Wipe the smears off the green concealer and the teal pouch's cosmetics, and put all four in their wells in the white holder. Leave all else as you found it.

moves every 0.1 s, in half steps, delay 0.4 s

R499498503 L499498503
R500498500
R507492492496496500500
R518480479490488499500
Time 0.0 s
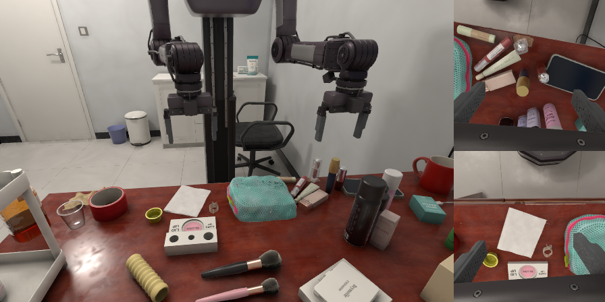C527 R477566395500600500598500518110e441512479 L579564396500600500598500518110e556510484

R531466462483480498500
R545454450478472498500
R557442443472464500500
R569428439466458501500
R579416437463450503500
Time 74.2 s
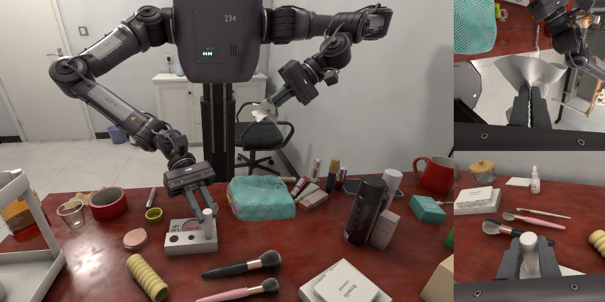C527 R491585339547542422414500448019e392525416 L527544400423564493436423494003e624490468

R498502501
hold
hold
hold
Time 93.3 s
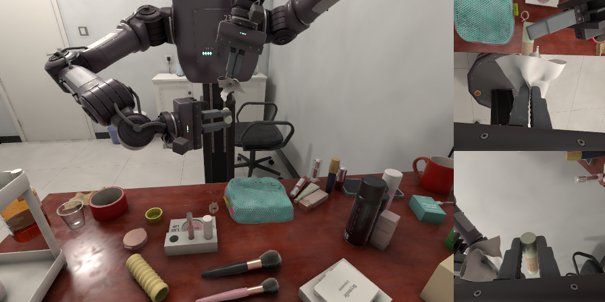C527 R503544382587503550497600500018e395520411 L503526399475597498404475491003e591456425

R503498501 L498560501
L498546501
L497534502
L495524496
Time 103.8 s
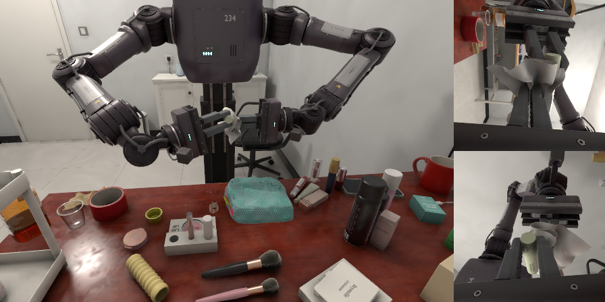C527 R503543382585484551518598502018e398524411 L501549390400500491500400500003e617507448

L506492437
L504500454
L495510528
L492506564
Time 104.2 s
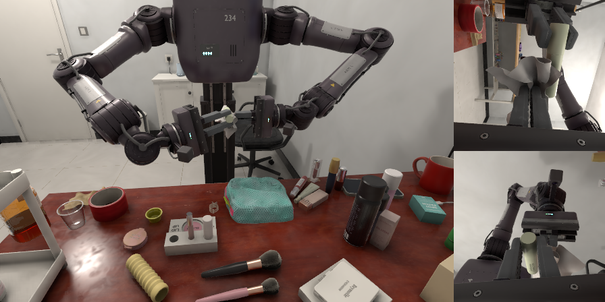C527 R503543383585484551517598501018e398525411 L499550399400500491500400500003e618507451

L497490540
L503486489
L506492437
L501502453
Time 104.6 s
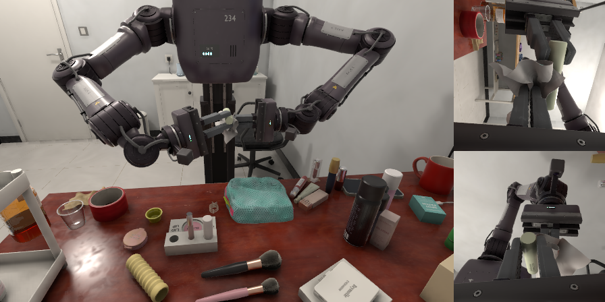C527 R503544382585484551517598502018e398525411 L499551396400500491500400500003e617507448

L494510526
L492506564
L497492543
L501486490e499492489
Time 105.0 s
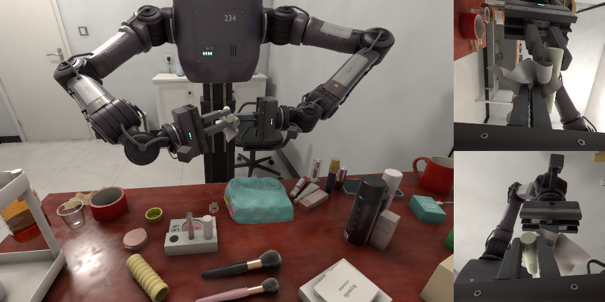C527 R503543382585484550518598502018e398525411 L500549391400500491500400500003e617507448

L506492437e486500462
L503500452
L494510526
L492506564
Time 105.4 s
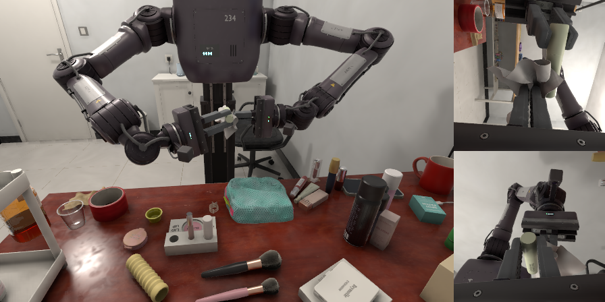C527 R503543383585484551517598501018e398525411 L499549399400500491500400500003e618507451

L497492543
L501486490
L506492437
L511500430
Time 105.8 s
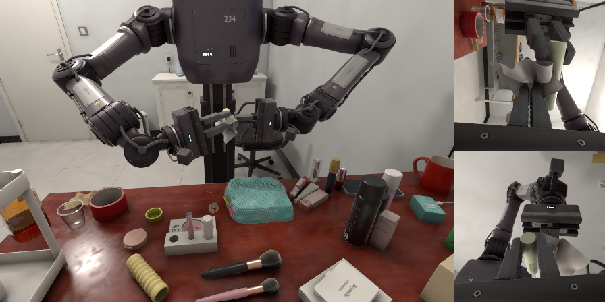C527 R503544382585484551517598502018e398525411 L499550394400500491500400500003e617507448

L520508466
L533520506
L548534533
L553544541
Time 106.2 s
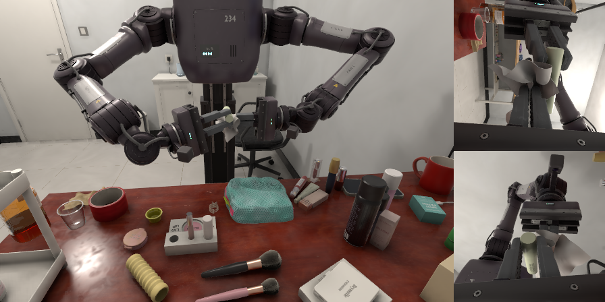C527 R503543382585484550518598502018e398525411 L500549390400500491500400500003e617507448

L549552539
L534542529e503500510
L513520515
hold
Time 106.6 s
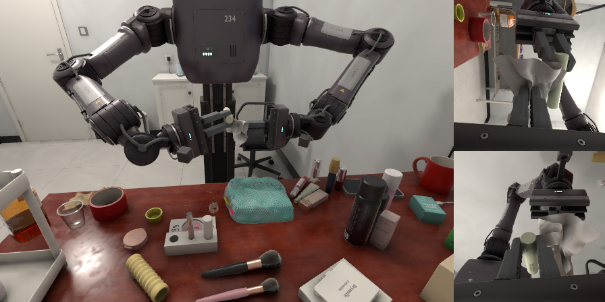C527 R503544382585485551517598501018e398525411 L507554391400500491500400501003e618507450

hold
hold
L499498503
hold
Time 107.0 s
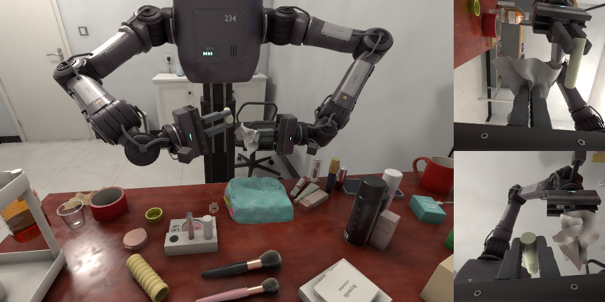C527 R503544382585484551517598501018e398525411 L515562397400500491500400501003e619507454

R498498501 L500498500
hold
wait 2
R494516490478512514500 L512476505504500475500
R486532476454524528500 L526452510506500449500
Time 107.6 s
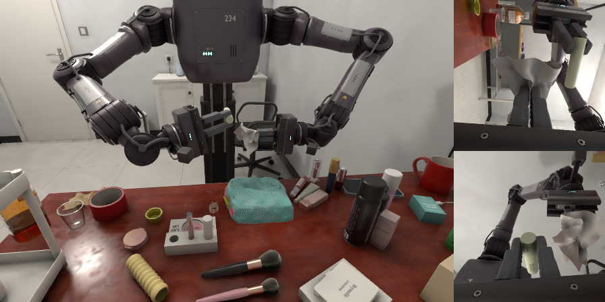C527 R503544382585484551517598501018e398525411 L515562397400500491500400500003e619507454

R480532472447530532500 L532442516505500440500
R479534471447530532500 L533444518505500440500
R479534466446530530500 L537444516507500439500
R478534464445530529500 L536448512507500443500
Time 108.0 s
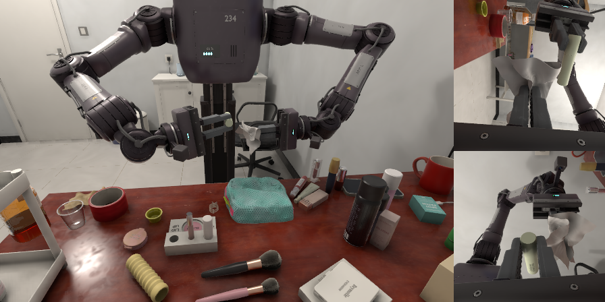C527 R503547380589497546509599489018e396524412 L517559396401513491487401498003e620503456

R478532464445530529500 L524468505504500466500
R477528463445530529500 L506488503502502487500
R477526463446532526500 L499496503501502497500
R475526464445532524500
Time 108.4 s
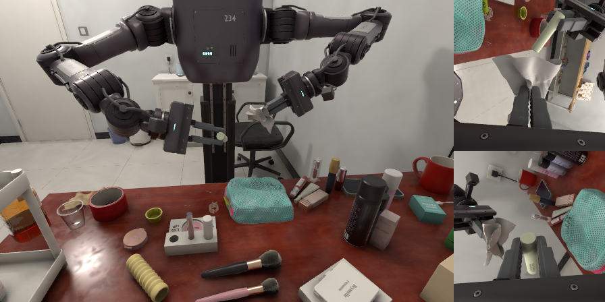C527 R498554373593533518479585451018e385517418 L525546400417556492444417495003e624492469

R475524464442530523500
R473522465442530523500
R472522466447530520500
R469526465451528516500
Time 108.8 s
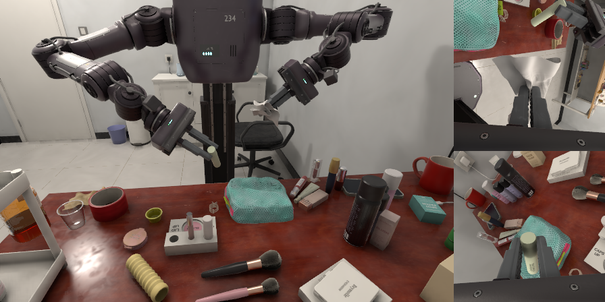C527 R493561364583552479450551430018e378513425 L527544400424564493436424494003e624490469

R465540469467518511500
R463550475485508506500e504512503
R478534485
R494510497
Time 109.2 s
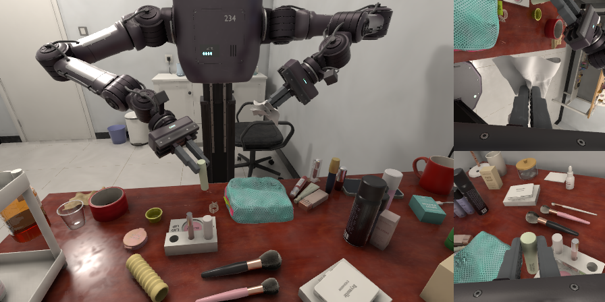C527 R487566356565548440429511431018e375515431 L527544400424564493436423494003e624490468

hold
R499498503
hold
R493500495
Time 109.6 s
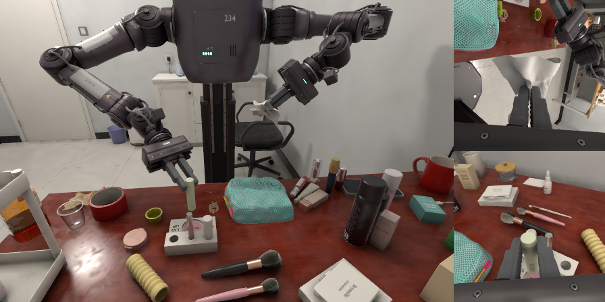C527 R481574351559543432424500435018e376519433 L527544400424564493436423494003e624490468

R471508482
R457516469499500498500
R460518461
R473516460
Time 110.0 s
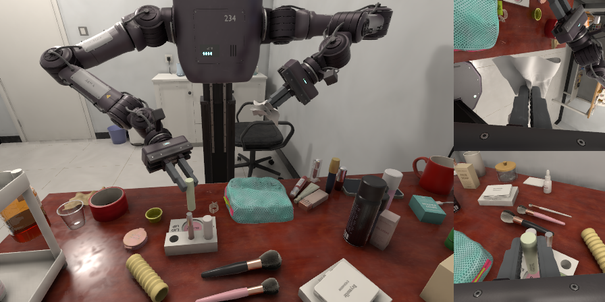C527 R481574351559543432424500435018e375519433 L527544400424564493436423494003e624490468

R489512460
R498512464
R503512480
R502514495
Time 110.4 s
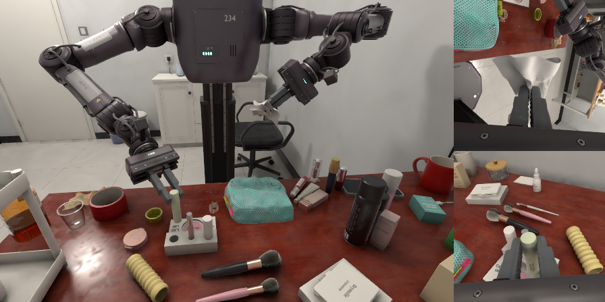C527 R473577344559542432424500435018e375518433 L527544400424564493436423494003e624490468

R499516503
R499514503
hold
hold
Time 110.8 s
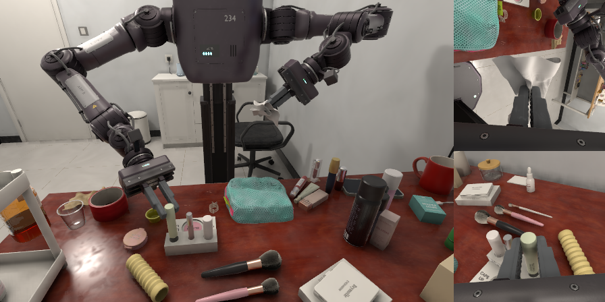C527 R472581337559543432424501435018e378520430 L527544400424564493436423494003e624490468

hold
R499508503
R499518503
R499520503
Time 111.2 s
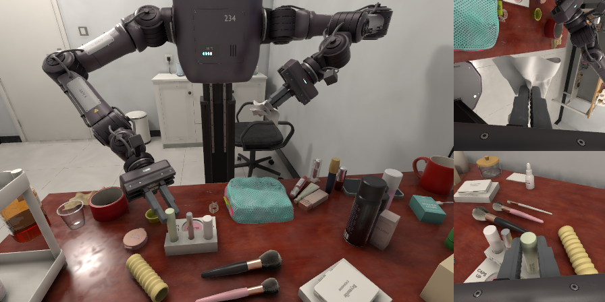C527 R472583337559543432424500435018e378521430 L527544400424564493436423494003e624490469

R499518503500500500510
R499510503
hold
hold
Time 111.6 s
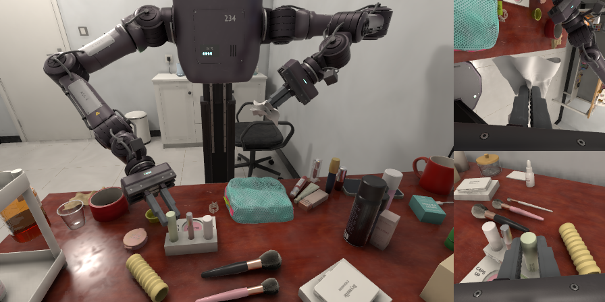C527 R472586337559542432424500435018e379522430 L527544400424564493436423494003e624490468

hold
hold
hold
hold
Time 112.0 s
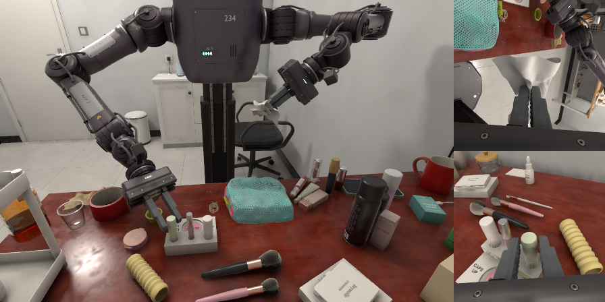C527 R472588338559542432424500435028e380524430 L527544400424564493436423494003e624490468

R485484518
R470466533
R463452541
R462446539501502502540
R461462529510506506500
R458486515523512512500
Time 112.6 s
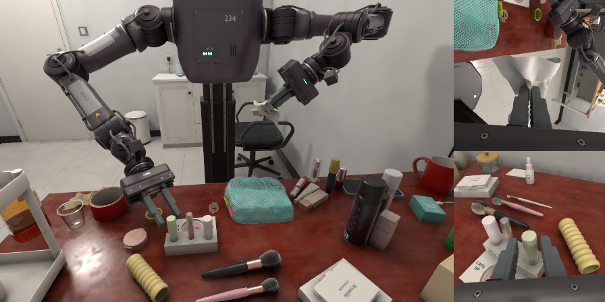C527 R470586340559543432424500435028e378522431 L527544400424564493436423494003e624490469

R455520498534520520500
R451546486541526525500
R447554484543532528500
R448548485540532530500
